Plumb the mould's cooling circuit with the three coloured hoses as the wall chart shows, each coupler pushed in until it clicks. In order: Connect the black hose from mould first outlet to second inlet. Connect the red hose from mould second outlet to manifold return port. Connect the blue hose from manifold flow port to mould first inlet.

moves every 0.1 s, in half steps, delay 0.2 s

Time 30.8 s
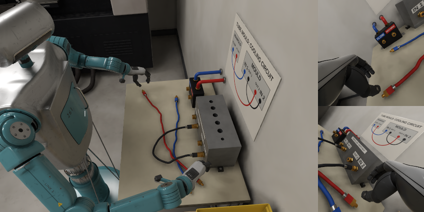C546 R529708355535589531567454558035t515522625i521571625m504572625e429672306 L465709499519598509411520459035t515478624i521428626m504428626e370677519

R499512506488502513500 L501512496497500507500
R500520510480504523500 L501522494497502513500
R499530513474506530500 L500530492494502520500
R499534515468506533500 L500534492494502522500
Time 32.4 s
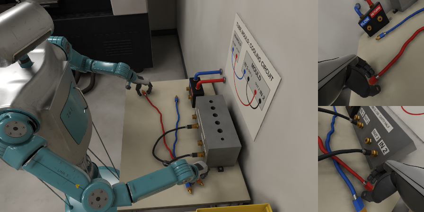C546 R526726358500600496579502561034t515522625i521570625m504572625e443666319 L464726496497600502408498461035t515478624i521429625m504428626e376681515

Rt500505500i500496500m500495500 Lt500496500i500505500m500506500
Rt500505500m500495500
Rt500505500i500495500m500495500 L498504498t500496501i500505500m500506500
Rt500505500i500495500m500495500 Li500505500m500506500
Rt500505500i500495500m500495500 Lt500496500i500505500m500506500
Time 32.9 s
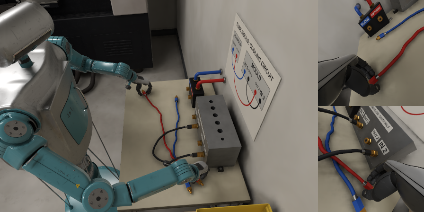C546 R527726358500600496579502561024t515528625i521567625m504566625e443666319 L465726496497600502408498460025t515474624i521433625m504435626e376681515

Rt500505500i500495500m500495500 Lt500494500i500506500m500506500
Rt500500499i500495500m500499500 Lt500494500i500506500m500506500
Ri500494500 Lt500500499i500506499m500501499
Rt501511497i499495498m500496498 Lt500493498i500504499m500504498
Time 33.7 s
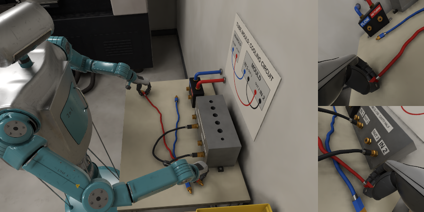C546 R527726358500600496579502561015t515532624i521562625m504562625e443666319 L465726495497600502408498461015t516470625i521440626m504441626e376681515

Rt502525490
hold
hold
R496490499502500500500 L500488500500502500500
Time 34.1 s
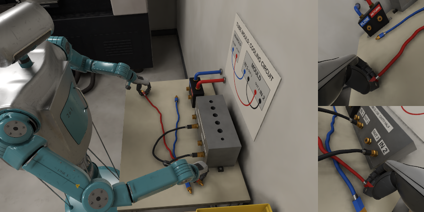C546 R526726358500600496579502561014t516533624i521561625m504562625e443666319 L464726495497600502408498461012t516469624i521441625m505442625e376681515

R487476499504498499500 L500474500500506498500
R467462497507492494500 L500462498501514496500
R442458498510488490500 L501458496500524492500
R416470497514484487500 L503468493500534490500
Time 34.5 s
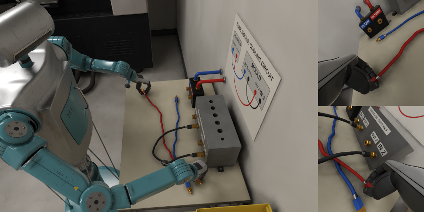C546 R525722358501600498578500563014t516533624i521561625m504562625e442666316 L464723495498600502407498464012t516469624i521441625m505442625e376680517

R400486499518478486500 L502486491499542488500
R391498498519476486500 L504496489497546486500
R391500498519474486500e415488428 L504498489497546486500e490444541
R402496500518474488500 L508496488498548488500e502440540
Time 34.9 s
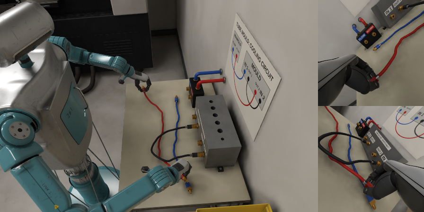C546 R504717358512599511567484573013t515533624i521561625m504561625e423668296 L465717493507600501400507494012t516469624i521441625m505442625e372670525

R417492503516476490500 L511492485498548488500e516438537
R438486507516476490500 L517482484496548489500e530436537
R457478507514476491500 L522476479496548491500
R480468510513476493500 L528468478496548493500
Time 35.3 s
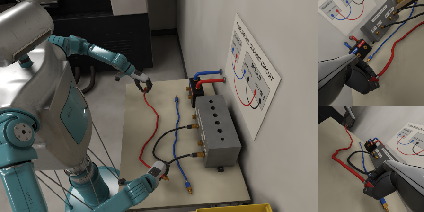C546 R486715359518595525550469581013t515533624i521561625m504561625e410664286 L468715490515599495406516529012t516469624i521441625m505442625e375657533

R495462513511474496500 L532462477495548495500
R505460515510474498500 L536460476495548495500
R510460516510476498500 L535460470495548495500
R510466518505476497500 L531466463497550495500
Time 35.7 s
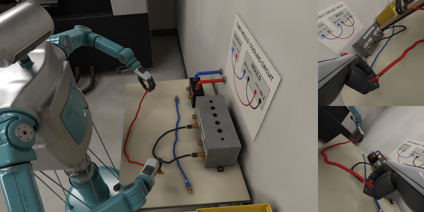C546 R483708362516592536534460586013t515533624i521561625m504561625e410664286 L475708485517598487422521559012t516469624i521441625m505442625e386649536

R511474522502476498500 L530472457499550496500
R514484526498476498500 L529482451500550498500
R516494529494476501500 L525492446502550498500
R517502533488476501500 L520502441504548499500
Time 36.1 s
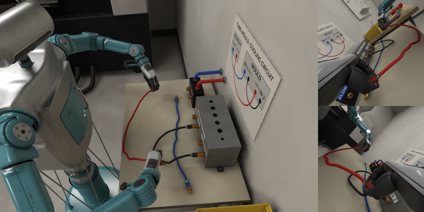C546 R485702367511591540517458589013t515533624i521561625m504561625e418666291 L481702476513597480449524583012t516469624i521441625m505442625e398658530

R516508536486476501500 L517508437506548501500
R516516536482478502500 L517516437508546500500
R516524536478480501500 L516524439510540500500
R512536530473488499500 L510538451515526501500t502473489i499514495m500508497
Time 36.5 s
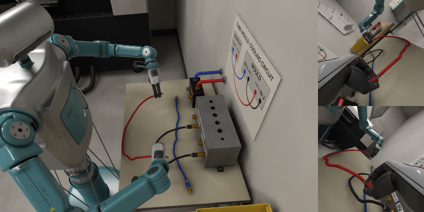C546 R488703373504594534503466594013t515533624i521561625m504561625e426666297 L485703464507598480478521595012t516469624i521441625m505442625e410663522

R509546523469494498500 L505548464516514501500
R505540513473498499500 L502542479513504501500
R502528508484500499500t501525490 L501530487508500500500
R501514504491500498500
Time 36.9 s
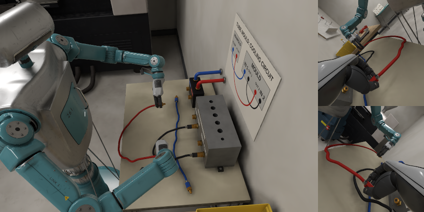C546 R491712378502599515494486599013t515533624i521561625m504561625e435666307 L486712455503599489495512599012t516468624i521441625m504442625e422666512

L500504498
hold
hold
R500500500 B504503500
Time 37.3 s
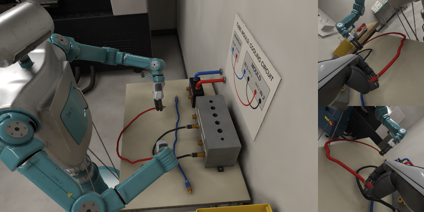C546 R491714379503600509494491599013t515533624i521560625m504561625e437666309 L487714454503600491495509599012t516468624i521441625m504442625e423667510

B514509500
B527518499
B536525498
B540528498
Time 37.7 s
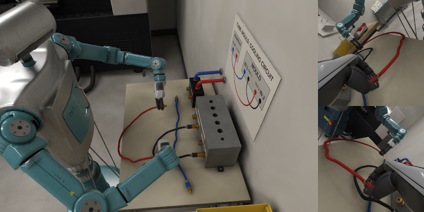C546 R496714382503600509495491599013t515533624i521560625m504561625e443666313 L492714458503600491495509599012t516468624i521441625m504442625e428667514

B537526499
B528520499
B515510500
hold
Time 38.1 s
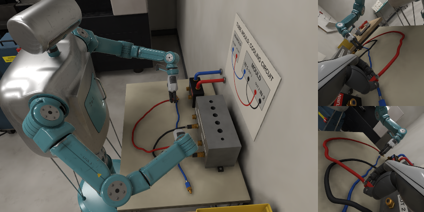C546 R512715394502600509495491600013t515533624i521560625m504561625e458666325 L509715470503600491495509599012t516468624i521441625m504442625e444667526

hold
hold
hold
hold
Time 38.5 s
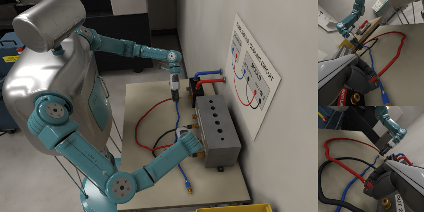C546 R512714394503600509495491599013t515533624i521560625m504561625e459666325 L509714470503600491495509599012t516468624i521441625m504442625e445667527

hold
R500500500 L502498500
R511500502 L512500499
R523500503 L522500499
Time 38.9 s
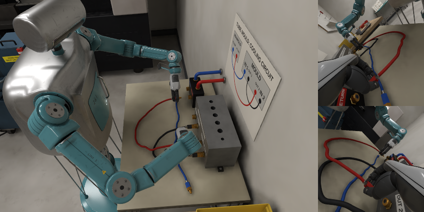C546 R513714395503600509495491599013t515533624i521560625m504561625e459666325 L509714470503600491495509599012t516468624i521441625m504442625e445667527

R529500502 L531500500
R529500502 L533500499
R525500501 L524500499
R519500502 L516500501
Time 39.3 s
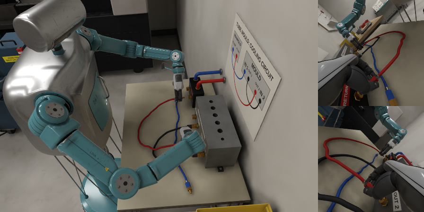C546 R518715395502600509495491599013t515533624i521560625m504561625e462665329 L515714470503600491495509599012t516468624i521441625m504442625e450667523

R513500501 L515500501
R511500502 L513500501
R512498499 L512500499502500500500
R512498499 L510498500t501474490i500516494
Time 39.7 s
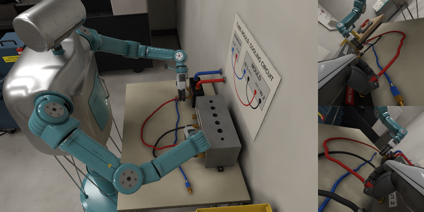C546 R522715396503600509495491599013t515533624i521560625m504561625e464665332 L518715470503600491495509599012t516468624i521441625m504442625e452666520

R510498500 L508498500
L506500501
hold
hold
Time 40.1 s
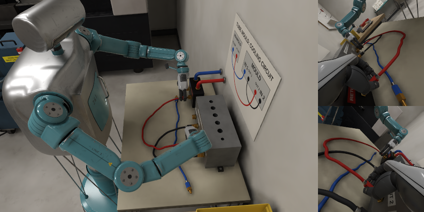C546 R522715396502600509495491599013t516533624i521560625m504561625e465664333 L519714470503600492496508600012t516468624i522441625m504442626e453665519

R504498499t501529487i499482492m500490495
R500498498t502538480i498476488m501486493
R496500499t503539479i498476488
R492500500t504540479i497476489m501485494
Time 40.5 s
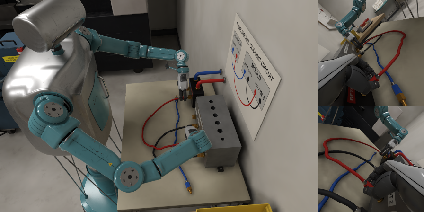C546 R522714395503600509495491599012t515533624i523559624m504561625e464664333 L519714470503600492496508600012t517468624i522441625m504442626e453665519

R492500500t505541478i496478489
Ri497477489m499485493
hold
hold
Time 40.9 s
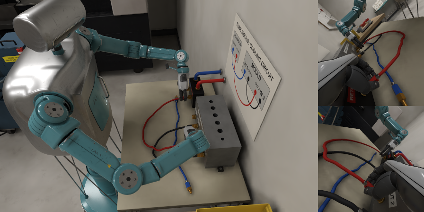C546 R521714395503600509495491599012t513533624i522559624m506561625e463665331 L519715470503600492496508600012t517468624i522441625m504442626e453665519

R500502498
R499502494
R501502496
hold
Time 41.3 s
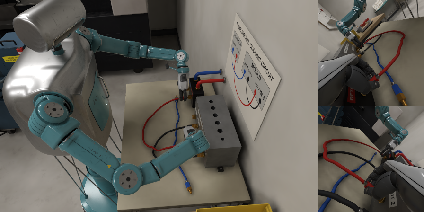C546 R520715395503600509495491599011t513533624i522559624m503561625e463665331 L519715470503600492496508600012t517468624i522441625m504442626e453665519

R508500500
R513500501t507541478
hold
hold
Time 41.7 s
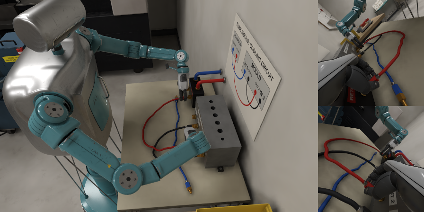C546 R522715395503600509495491599011t513533624i522559624m503561625e464665332 L519715470503600492495508600012t517468624i522441625m504442626e453665519

hold
R510498500 L507498505t501464482i497522490m500513494
R518498500 L512498508t502460479i497525488m500514493
R522498499 L516498507t502458478m501516493
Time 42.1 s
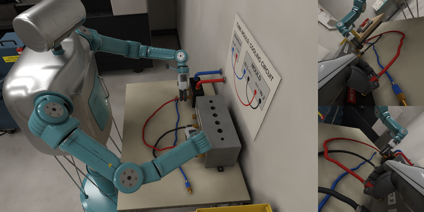C546 R523715395502600509495491599011t514533624i522559624m503560625e464664333 L520715471503600492495508600012t517468624i525442625m504442626e454665519

R524498497 L520498506i493522489
R525498493 L524498507t504458478i496524488m502517492
R529498492 L526500509t503459478i497526487m500518491
R533498491 L529500510
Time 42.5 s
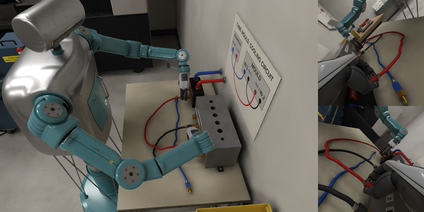C546 R524715395502600509494491599011t516534624i522559624m504560625e466664335 L521714472502600492496509600011t517467624i521441625m505441626e455665518

R535498491 L529500512t503460478i498527486
R530500488 L530498516
R519502486t503536480i497472487m501482492 L523498520
R518500488t503537479i497472487m501483492 L522498516
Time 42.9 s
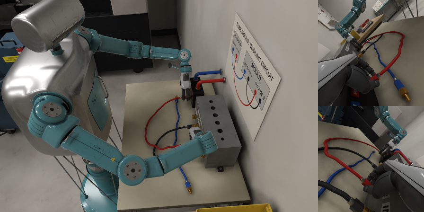C546 R527715394501600509493491599011t518537623i523562626m503563626e468662338 L523715472501600491497509600011t520466624i522440626m501440627e457663515

R519500494 L523498512
R518500498 L522496506
R517500503 L521496502
R513500501 L516496501
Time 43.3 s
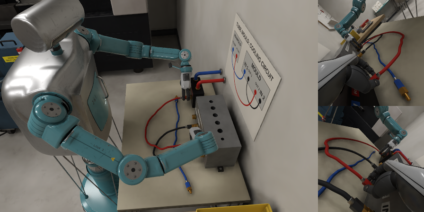C546 R527714394502600509493491599011t518538623i522563626m503563626e468662338 L523715472501600491497509600011t520465624i522440626m501440627e458663515

R506500501 L511496502
R502498500 L507496503
R498498498 L502496502
hold
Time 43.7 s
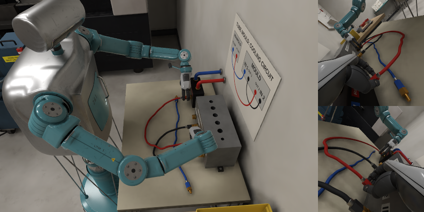C546 R527715395502600509494491599010t518537623i521563626m503562626e467663337 L523715472502600492497508600010t520466624i522440625m500440627e456664516

hold
R498500500 L500496500
R494500501 L496496499
R492500502 L493496497
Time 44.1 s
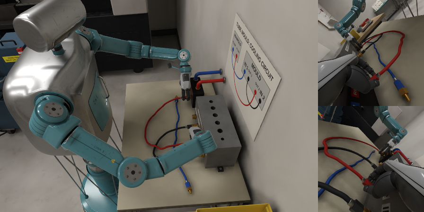C546 R527714395503600509495491599010t518537623i521563626m503562626e467663336 L522715472503600492496508600011t519466624i522440625m500440627e456664517

R491500504 L489496496
hold
hold
R496498501500500500500 L496498501500500500500
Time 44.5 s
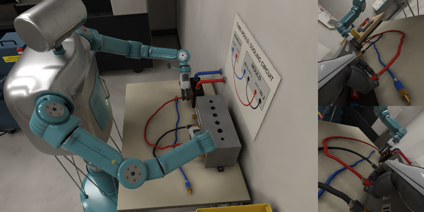C546 R527715395503600509495491600010t517537623i521562626m503562626e466663336 L522715471503600492495508600011t518466624i521440625m500441627e455665518

hold
R496498501
hold
R498498500 L498498500
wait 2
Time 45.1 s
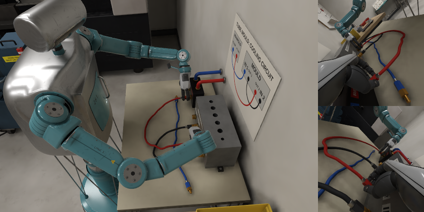C546 R527715395503600509495491600010t517537623i521563626m503562626e466663336 L522715471503600492495508600010t518466624i521440625m500441627e455665518

hold
L498498500
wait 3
Rm502485494
Rt501522491i499484494m501491497 L498498498t502476491i499516494m504510496
R494500501t500502500i500498500m500499500 L493498497t500498500i500502500m500501500
R492500502t500499500i500501500m500501500 L491498498498500500500t500501500i500499500m499499500
R492500502500500502500t500499500i500502500m500502500 Li500498500m499498500
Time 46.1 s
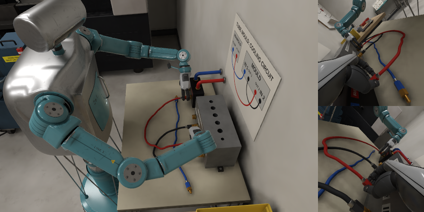C546 R527714395503600509495491600011t517536624i520563626m503563626e466663336 L522714471503600492495508600012t519467624i522440625m501440627e455665518

Rt501499499i500502499m500502499 Lt501500499i500498499m499498499
Rt501499499i500502499m500503499 L498500498t501501499i500498499m500498499
Rt500491500i500507500m500507500 Lt499506500i500493500m501492499
Rt499487500i500508500m501507500 Lt498511500i500490500m502489499
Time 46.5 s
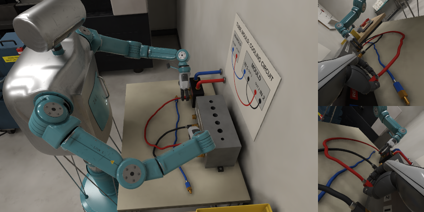C546 R525714395502600509495491600017t517533624i520565625m503565626e466664336 L521714471503600491496509600017t518469624i522438625m500438627e454665518

Rt499490501i500504501m501504500 Lt498509500i499493500m503492499
Rt499496500i501501500 Lt498504500m503497500
Lt499500500
hold
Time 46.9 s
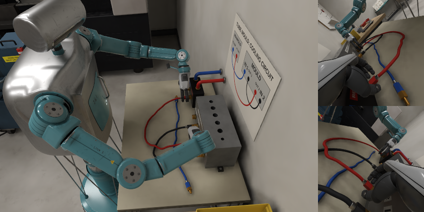C546 R525714395502600509495491599034t516522624i521572626m504572626e466664336 L521714471503600491496509600035t517478624i522429625m502429625e454665518

R502500500
L502500500
R502500502 Lt499499500
R502500500 L502500500
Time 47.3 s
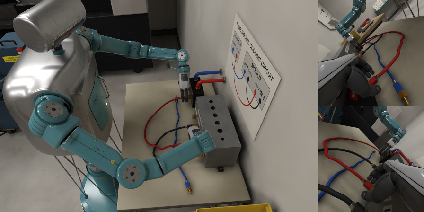C546 R526714395502600509495491599035t516522624i521572625m504572626e466664336 L521714471503600491496509600035t516479624i521429625m504428626e454665518

R498494498 L498492500
R489482498 L490480502
R480462492500504500500 L480462504500496500500
R474440481502510498500 L471442508498490498500
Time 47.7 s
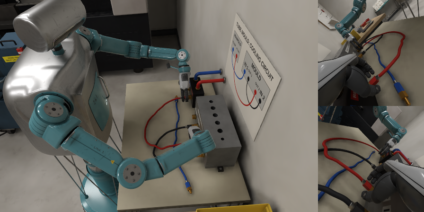C546 R525713395502600509495491599035t516522624i521572625m504572626e466663335 L521712471503600491495509600034t515478624i521429625m504428626e454665519

R473440467505520497500 L470440511495478495500
R478464454511534494500 L478462513491464494500
R487486446513544493500 L486486513488454492500
R490498443515548493500 L491500514488448490500
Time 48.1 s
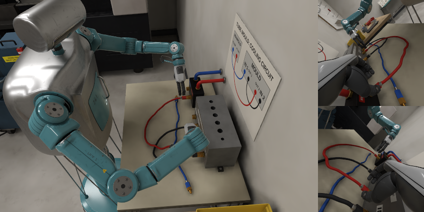C546 R520702390506599511506489599035t515522624i521572625m504572626e461662325 L516702473507599490484511598034t515478624i521428625m504428626e448664527

R492504442514548491500 L493504514487448488500
R494506442512548491500 L493506514487450488500
R494506442512548491500 L493506514488450490500
R494508442514548491500 L492508512488448490500
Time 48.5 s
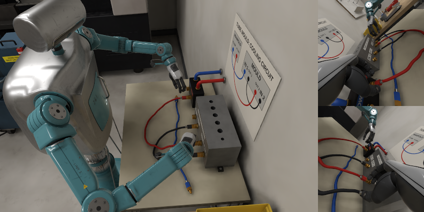C546 R519702377518597517543476587035t515522624i521572625m504572626e442663307 L514702476521597486447523581034t515478624i521428625m504428626e431667537

R492510444514548491500 L492510510487448488500
R492512444512548491500 L492512510487450488500
R493514446512546491500 L494514511488450490500
R493516446514546491500 L494514511488448490500
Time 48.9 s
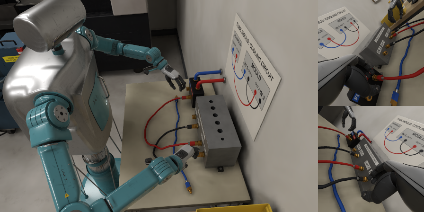C546 R518704364531593518569465564035t515522624i521572625m504572626e428661299 L513704478533593487423535554034t515478624i521428625m504428626e418674537

R493516448513546493500 L494516511490448490500
R496514450511544494500 L494516511490452490500
R497512458509538494500 L496514509492460491500
R498510470505526495500 L497510507495472495500
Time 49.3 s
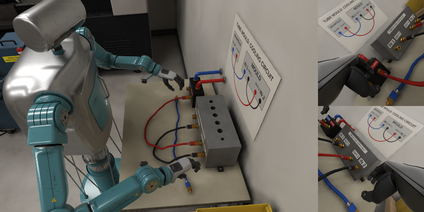C546 R517706353542590515583456535035t515522624i521572625m504572626e414670302 L512706481544589493413545519034t515478624i521428625m504428626e406688522

R499506484504516497500 L499508504498484498500
R501504494
hold
hold
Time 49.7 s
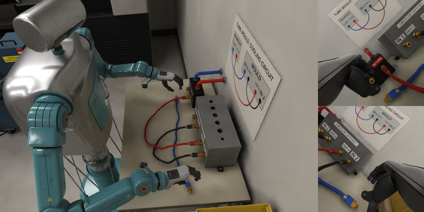C546 R517708349546588512585453522035t515522624i521572625m504572626e408677307 L511708482547588496412547506034t515478624i521428625m504428626e402693513

hold
R500506502497500507500 L502506498502498508500
R501512504495500515500 L503512495501494516500
R504522507490500529500 L505522493500488529500
R504530509488500539500 L506530491500484541500
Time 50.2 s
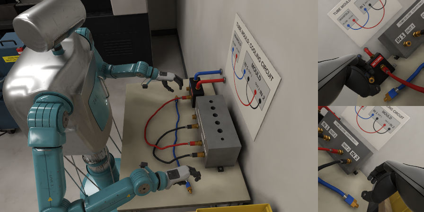C546 R517709349543590511587456522035t515522624i521572625m504572626e410676307 L511709482544590498410544505034t515478624i521428625m504428626e405694512

R504534511487500544500 L508534490502484547500
R504536511487500544500 L506534489502484547500
R502532510487498537500 L504532491502486538500
R501528506492498528500 L503530493502490528500
